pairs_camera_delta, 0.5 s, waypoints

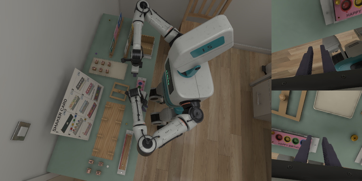R -5 -132 1203, -3 33 94, 11 -94 33, 32. L 69 130 1139, 28 43 85, 36 -87 32, 22. Base. Camera 1191, 3 -33 -94

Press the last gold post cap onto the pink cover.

R: position x=-1 y=-21 z=-1 rotation rx=-0.4 ry=+4.1 rz=+11.6 | L: position x=-35 y=+27 z=-6 rotation rx=+0.0 ry=+0.0 rz=+0.0 grip=+8 | base forward=+0 left=+0 turn_left=+0.0
